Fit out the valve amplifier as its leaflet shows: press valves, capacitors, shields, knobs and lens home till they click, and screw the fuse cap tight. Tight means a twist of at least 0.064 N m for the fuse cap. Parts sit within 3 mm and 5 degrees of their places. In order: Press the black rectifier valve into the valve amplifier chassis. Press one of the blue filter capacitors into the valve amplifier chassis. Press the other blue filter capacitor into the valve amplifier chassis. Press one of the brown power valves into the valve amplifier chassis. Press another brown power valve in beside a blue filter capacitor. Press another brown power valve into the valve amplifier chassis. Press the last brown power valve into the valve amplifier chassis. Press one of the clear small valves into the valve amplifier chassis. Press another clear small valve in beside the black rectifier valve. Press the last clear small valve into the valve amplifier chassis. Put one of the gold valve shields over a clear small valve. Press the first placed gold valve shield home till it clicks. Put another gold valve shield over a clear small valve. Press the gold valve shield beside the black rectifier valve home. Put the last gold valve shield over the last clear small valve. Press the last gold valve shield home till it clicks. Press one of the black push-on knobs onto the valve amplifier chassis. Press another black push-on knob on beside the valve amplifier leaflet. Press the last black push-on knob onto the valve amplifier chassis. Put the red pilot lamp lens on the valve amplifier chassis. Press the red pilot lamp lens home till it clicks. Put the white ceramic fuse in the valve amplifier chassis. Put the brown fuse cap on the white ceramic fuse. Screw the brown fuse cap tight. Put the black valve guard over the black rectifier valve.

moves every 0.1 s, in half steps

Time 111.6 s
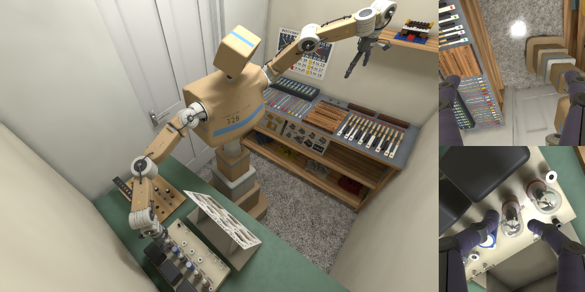C548 R417761342503600504487496599039t500472646i500528647e411671387 L651627481500600500421500439126t500575646i500426647e596596499

R502494504
R500484504
R501468506
R497446517
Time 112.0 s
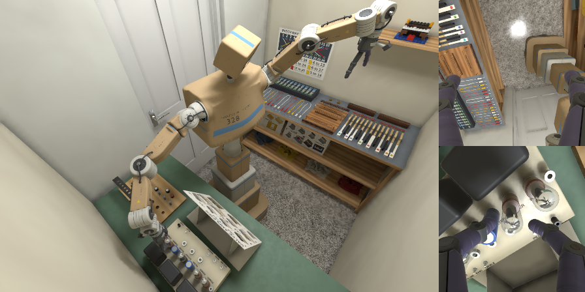C548 R417759342503600504488496599040t500472646i500528647e409669388 L651627481500600500421500439126t500575646i500426647e596596499

R494434532t500503500i500496500
R488452560498500501500t500510497i500485496
R483480590498498501500t500502500i500497500
R484504605500496500500t500512497i500483495e458408546
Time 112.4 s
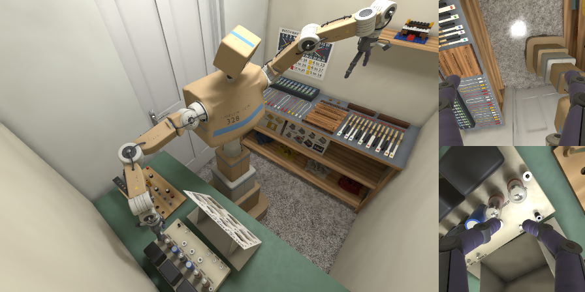C548 R415750352501600502487498599025t500478645i500520645e399654395 L651627481500600500421500439126t500575646i500426647e596596499

R484518609t500497502i500505502e472426541
R485532602499500498500t500496501e481456532
R483542599499498498500e489474522
R485546593e495486512
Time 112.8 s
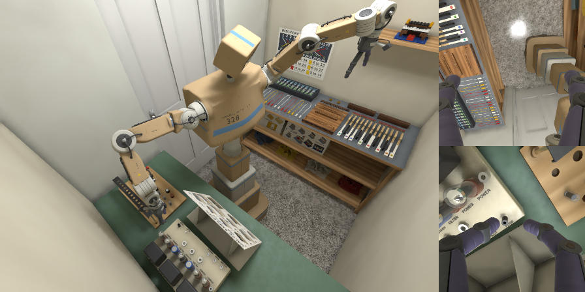C548 R412756373501600502485498599031t500476646i500523646e395643402 L651627481500600500421500439126t500575646i500426647e596596499

R483548594498498501500
R483548594
R485546593498498501500
R486544588
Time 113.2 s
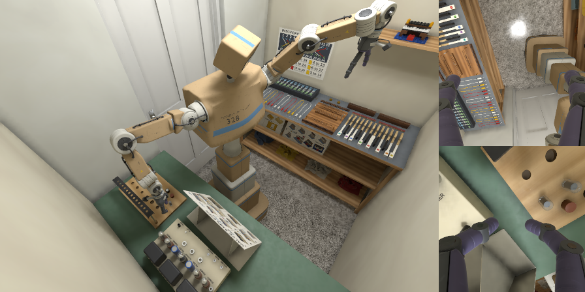C548 R408767391500600501484499599033t500475646i500524647e394644402 L651627481500600500421500439126t500575646i500426647e596596499

R486540579497498499500
R488536564
R492530547
R495522530
